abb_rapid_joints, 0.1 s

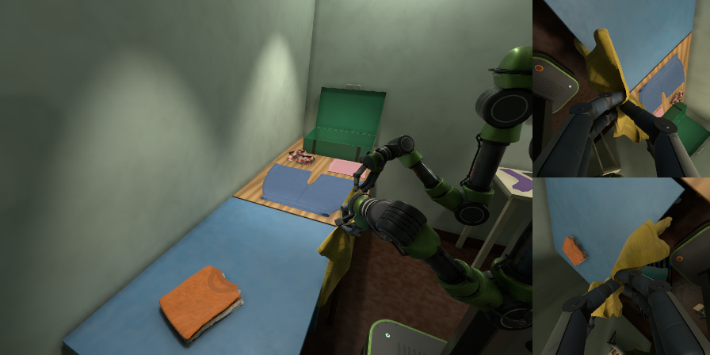R joints 2 -11 142 50 -73 154, 439 -83 284, 29 50 -82, -67 -51 -54, 0, tips 0 -8 146, 12 1 146, -12 4 148. L joints 19 -8 139 64 -84 146, 444 159 284, 28 -50 -82, 65 -53 55, 0, tips 0 5 146, 12 -4 147, -12 -4 147. Torso joints 647. Base. Camera 421 809 742, 37 -81 -46, -90 -43 2
T_ROB_R: MoveAbsJ [2.2,-11.4,142.2,49.9,-73.2,153.9], vmax, fine, tool0;
T_ROB_R: g_MoveTo 0.0;
T_ROB_R: Set_thumb [0.0,-8.4,145.7];
T_ROB_R: Set_index [11.5,0.7,146.0];
T_ROB_R: Set_middle [-11.5,3.9,147.6];
T_ROB_L: MoveAbsJ [19.1,-8.1,138.9,63.6,-84.4,145.8], vmax, fine, tool0;
T_ROB_L: g_MoveTo 0.0;
T_ROB_L: Set_thumb [0.0,5.3,145.6];
T_ROB_L: Set_index [11.5,-3.5,146.9];
T_ROB_L: Set_middle [-11.5,-4.0,147.4];
Set_torso [646.8];
Set_base [0.0,0.0,0.0];

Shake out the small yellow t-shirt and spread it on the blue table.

T_ROB_R: MoveAbsJ [2.2,-11.3,142.2,49.9,-73.3,153.9], vmax, fine, tool0;
T_ROB_R: Set_thumb [0.0,20.3,127.9];
T_ROB_R: Set_index [11.5,-20.8,133.3];
T_ROB_R: Set_middle [-11.5,-20.9,133.7];
T_ROB_L: Set_thumb [0.0,-23.5,127.6];
T_ROB_L: Set_index [11.5,19.9,133.4];
T_ROB_L: Set_middle [-11.5,19.4,133.7];
Set_torso [622.0];
Set_base [-0.2,0.0,0.0];
